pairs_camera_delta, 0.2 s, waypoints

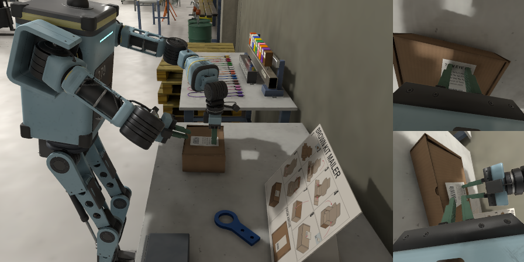R -41 12 1275, 85 24 47, 46 -78 -43, 14. L 72 32 1298, -1 89 46, -5 46 -88, 30. Base. Camera 725, 1 -88 -47

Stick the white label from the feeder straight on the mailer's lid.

R: position x=-7 y=+6 z=-22 rotation rx=+2.4 ry=-4.1 rz=-0.7 | L: position x=+0 y=+1 z=+1 | base forward=+0 left=+0 turn_left=+0.0
